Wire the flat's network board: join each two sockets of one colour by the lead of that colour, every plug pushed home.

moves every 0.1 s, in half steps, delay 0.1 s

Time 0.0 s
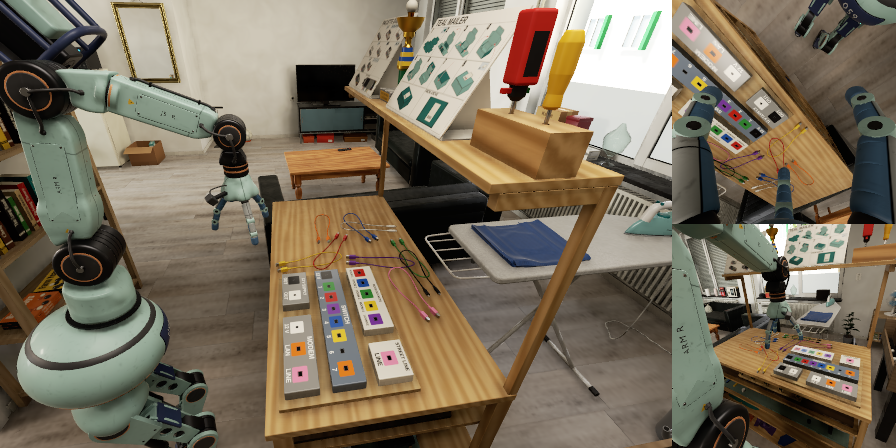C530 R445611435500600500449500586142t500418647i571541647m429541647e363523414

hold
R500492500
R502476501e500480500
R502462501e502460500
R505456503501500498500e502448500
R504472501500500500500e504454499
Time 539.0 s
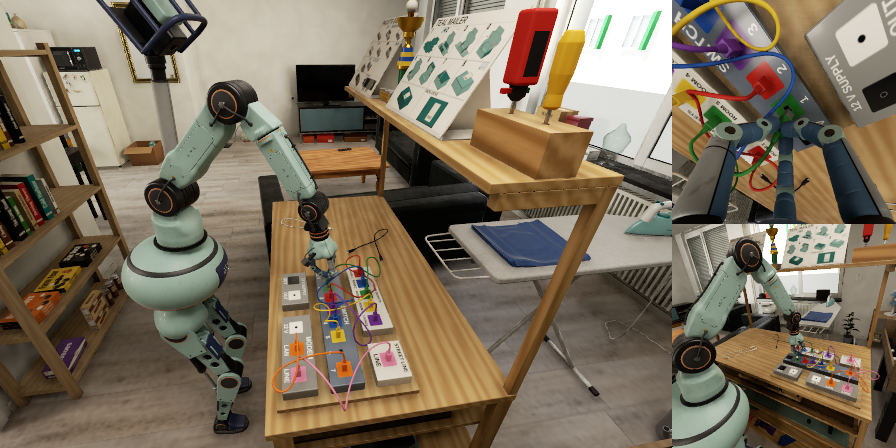C530 R500668453516599500449508585006t500486645i504502641m488510646e439536466

hold
R500500500501500498500
R500502502504498493500
R500504500506496488500
R500506498506496488500
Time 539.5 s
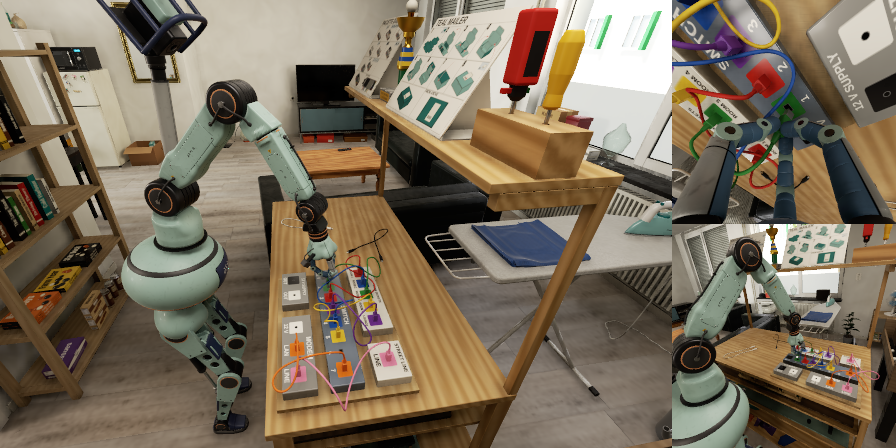C530 R500669454520598502448509585006t500486645i504502641m488510646e438536465

R500504498506496488500
R500504500504496491500
R502504500503498493500
R500506500
R500504500
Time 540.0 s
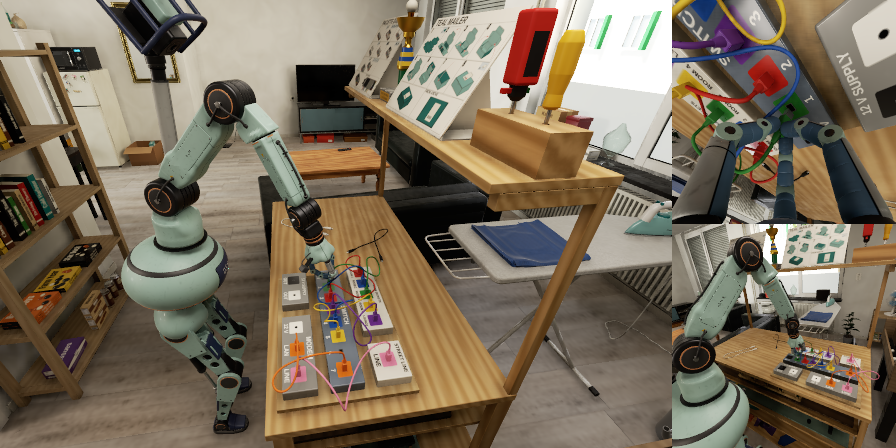C530 R500670453527596506447510584006t500486645i504502641m488510646e438536464

R500506500
R502508500
R502508500498500500500
R500506500
R500506502
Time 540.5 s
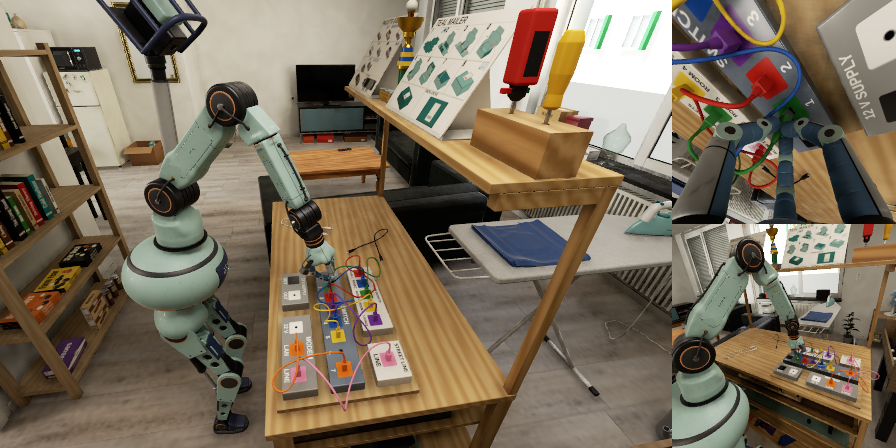C530 R501672453527596505446510584006t500486645i504502641m488510646e439537464

R500506500
R500506500
R500506500
R500500500t500511495i495497497m515488491
Rt500512494i493496496m517487489
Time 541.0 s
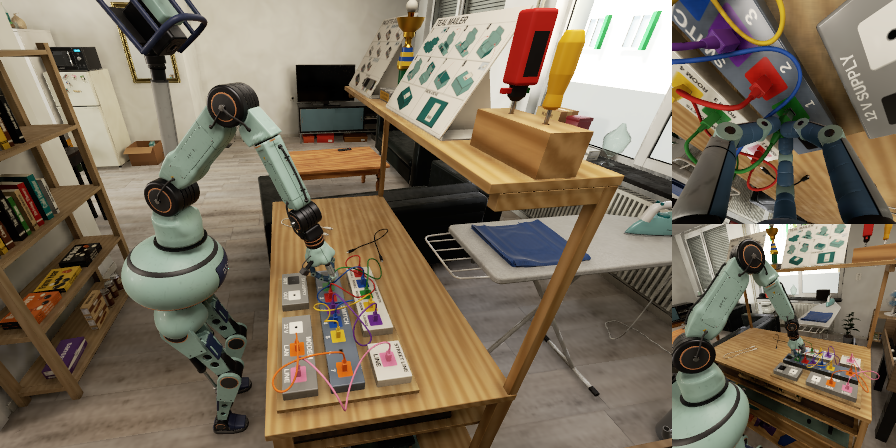C530 R501672453527596505446510584006t500487645i504502641m488510646e440537464

hold
Rt500512494m517487489
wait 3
Rt500510496i496497498m514489492
R500502500t500514493i491495494m519486487
R500506500t500515492i490494493m520485486
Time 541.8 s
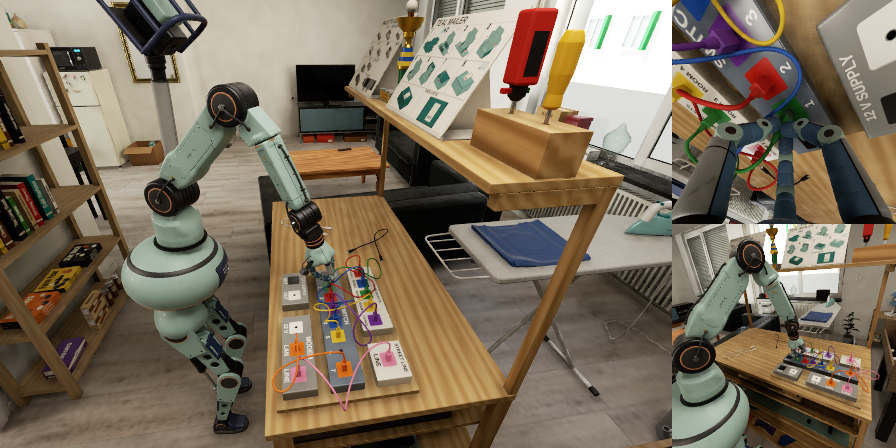C530 R501672453527596505446510584005t500487646i503502641m488510646e440537464

R498506500t500518490i487492490m524483483
R494506499499500502500t500520488i485491488m526482480
R494508499t500522487i483490486m529481478
R496506499m528481477
hold
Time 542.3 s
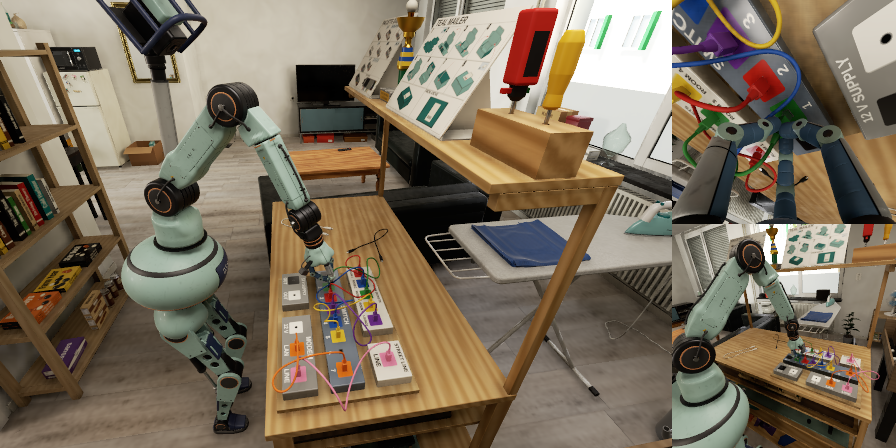C530 R500673453526596505446510584003t500488645i502501640m490510646e439537464

R500506500
hold
hold
hold
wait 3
R500494500500500500500t500520488i485491488m526481479
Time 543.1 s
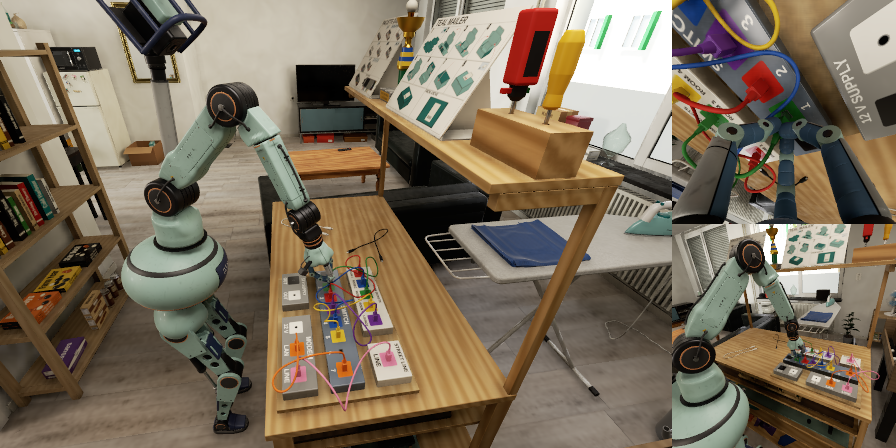C530 R499673453526596505446510584003t500488645i502501640m490510646e439537464

R500488500t500519489i487492490m524482482
R504482501501500498500t500516491i490495493m520484485
R506480501t500511494i496498497m515487490
R508482500t500511495i496498498m514487491
R511486502i497498498
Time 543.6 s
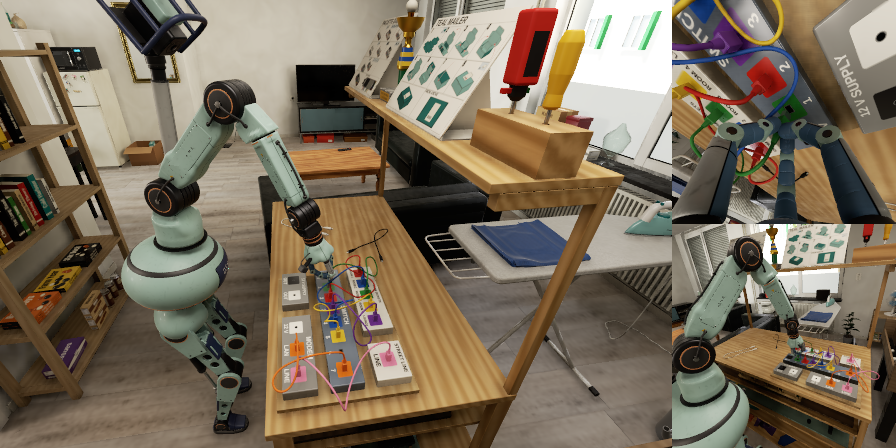C530 R500669453527596505446510584003t500487645i502501640m490511646e437535464

R509490502t500511495
hold
Ri496498498
Rm513487491
hold
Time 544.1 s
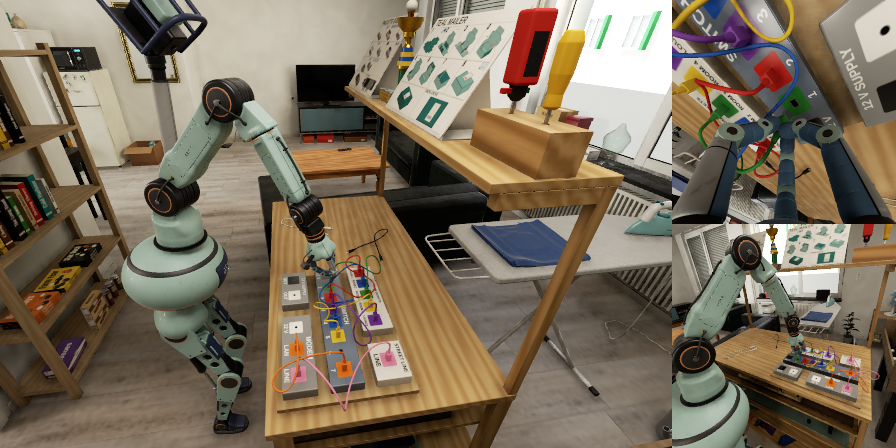C530 R502667454527596505446510584004t500487646i502501640m490511646e437535464

hold
hold
R498502500500500502500
R498504500499500504500
R498506499497500507500
R496508499497500507500
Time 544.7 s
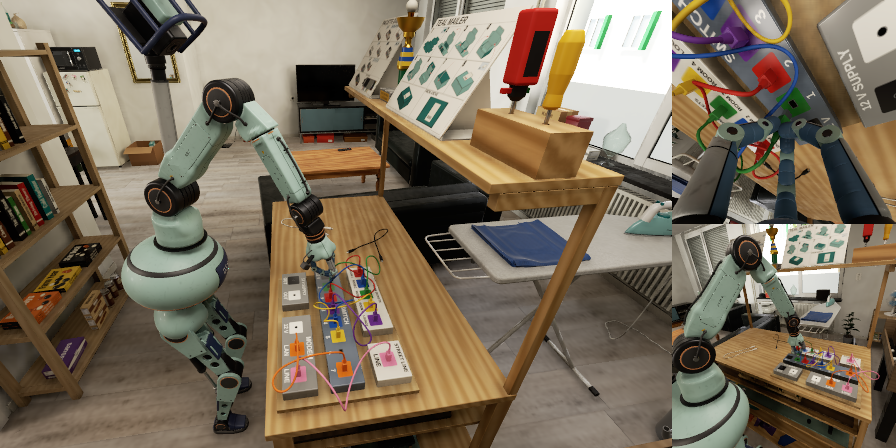C530 R501668454524597505446509584004t500487646i502500640m490511647e437535465

R496510499499500506500
R496510501499500504500
R498508500
R500508500500500502500
R500508500
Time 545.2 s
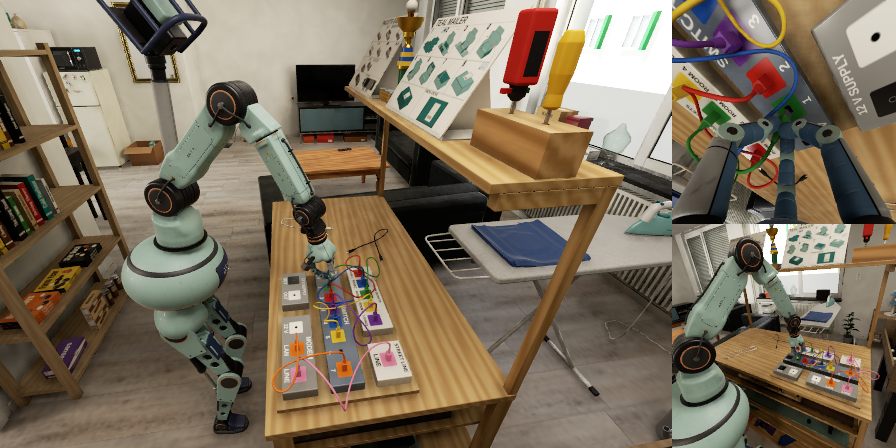C530 R500670454521598504446508584004t500487646i502500640m490511647e439537465

R500508500
R500508500
R500508500
R500508500
R500510500t500512494m514487491
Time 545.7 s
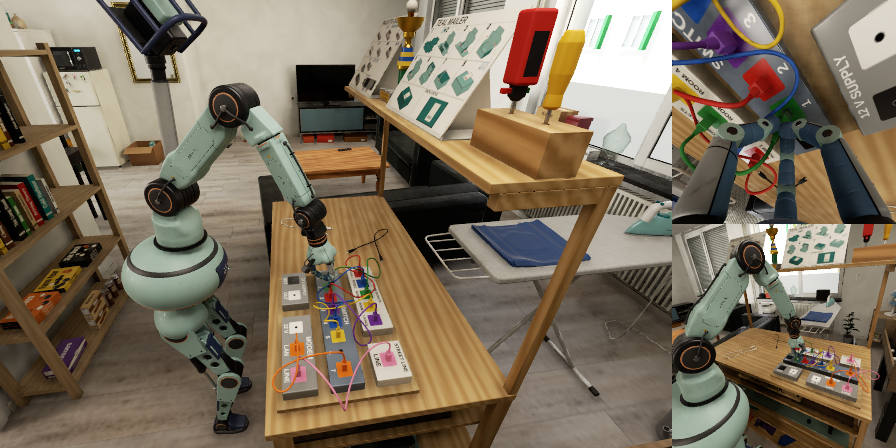C530 R500672454520598504446508584004t500487646i502501640m490510646e440538464

R500500500t500514493i493497496m517486488
hold
Ri492496495m517485488
hold
hold
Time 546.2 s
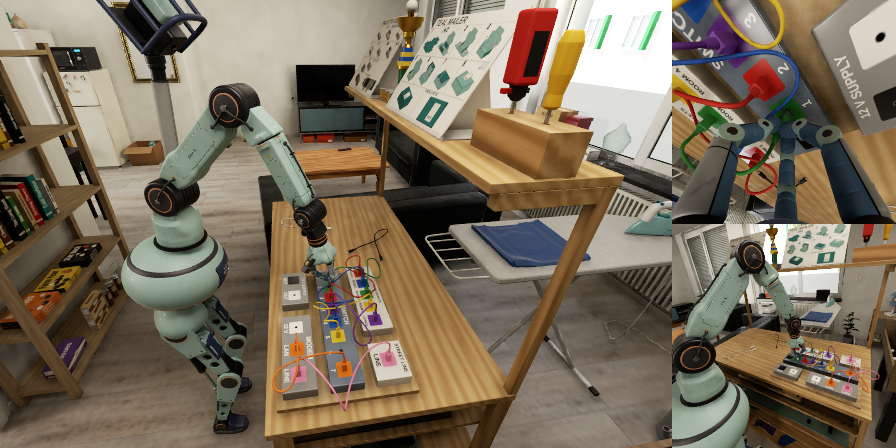C530 R500672454520598504446508584004t500487646i502501641m491511646e440538464

hold
Rt500511495i496498498m513487492
R502500500
Rt500512494i495497497m514487490
Ri495498497m513487490
hold
Rm513487491
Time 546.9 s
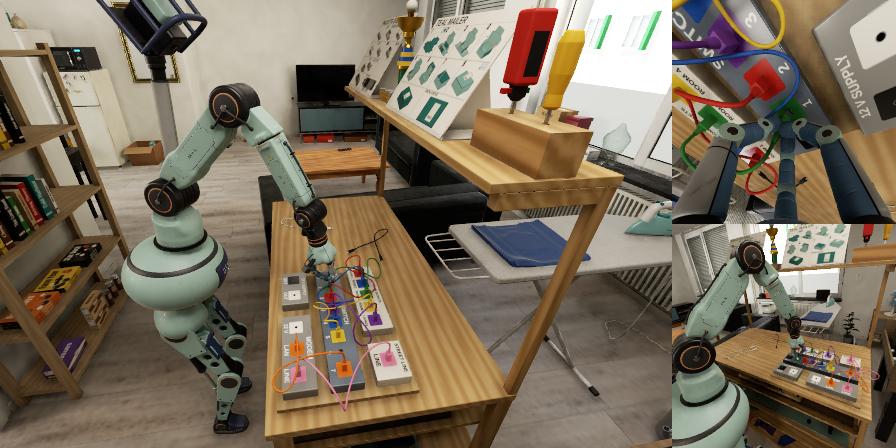C530 R501672454520598504446508584004t500487646i502501641m491511647e440538464

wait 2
Rt500514493i493496496m516485489
R500504500t500516492i491495494m518484487
R500506500
R496508501t500516491i490495493m519484486
R494510499t500518490i488493492m521482484
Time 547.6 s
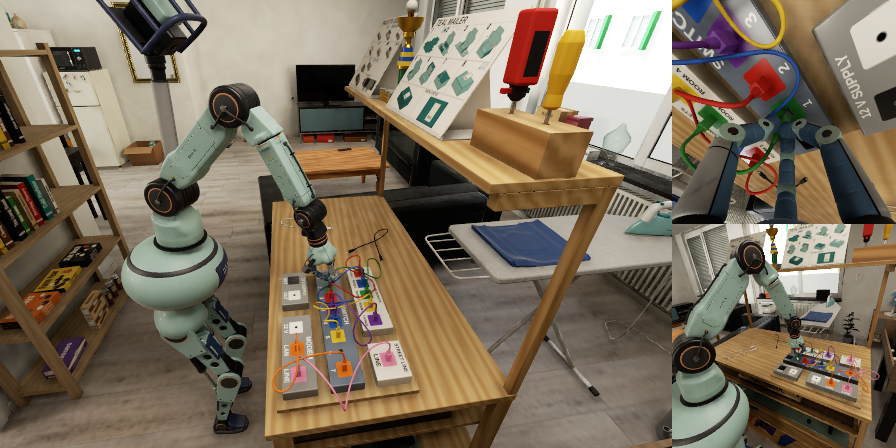C530 R500672454521598504446508584003t500487646i502501641m491511647e440538464

R491508498t500519489i487493490m523481482
R491508498t500521488i485492489m525480480
R494508499
Rt500520488
Ri486492489m524481481
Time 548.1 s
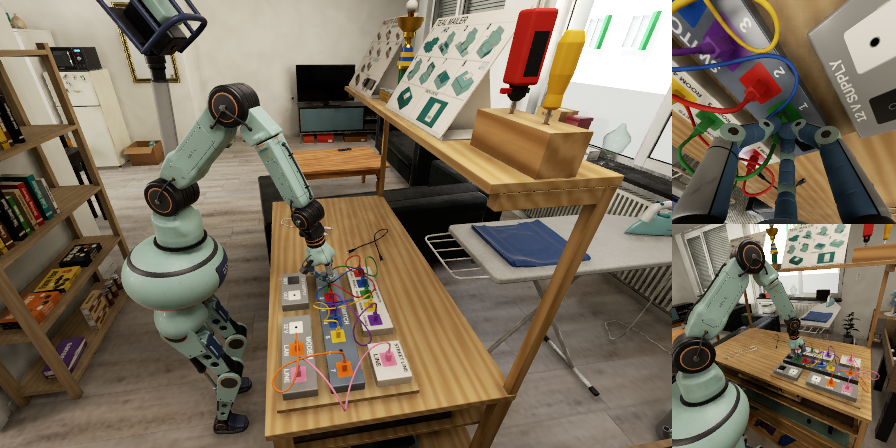C530 R499673453521598504446508584002t500488646i501501641m491511647e440538464

R498508500
hold
hold
hold
hold
R500506500
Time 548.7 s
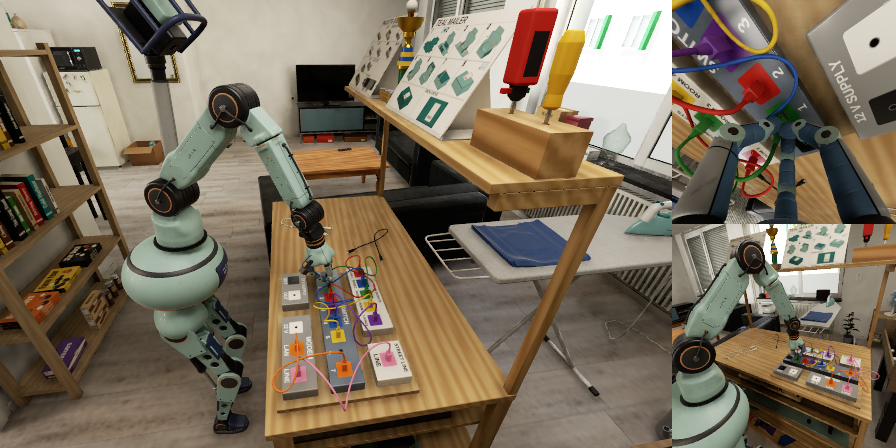C530 R499673453521598504446508584002t500488646i501501641m491511647e440538464

R500510500
R498512500
hold
R500512500
Rt500520488i485491488m525480480
